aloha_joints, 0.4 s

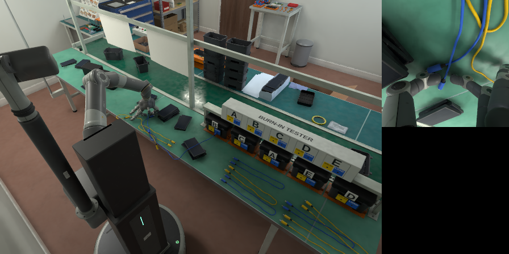R joints 32 61 -38 83 -107 -55 45, 465 -546 757, 19 -7 -98, 54 84 5, 19, tips 0 -22 158, 30 122 159, 0 20 160, -30 123 158. Torso joints 704. Base. Camera -714 204 1868, 52 -53 -68, -73 -68 -3
[0.557, 1.066, -0.667, 1.446, -1.866, -0.965, 0.783, 0.12, 0.000, -0.022, 0.158, 0.030, 0.122, 0.159, 0.000, 0.020, 0.160, -0.030, 0.123, 0.158, 0.704, 0.000, 0.000, 0.000]

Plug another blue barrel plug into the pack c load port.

[0.554, 1.073, -0.678, 1.424, -1.886, -1.000, 0.828, 0.03, 0.000, -0.015, 0.158, 0.030, 0.125, 0.156, 0.000, 0.011, 0.160, -0.030, 0.125, 0.157, 0.704, 0.000, 0.000, 0.000]
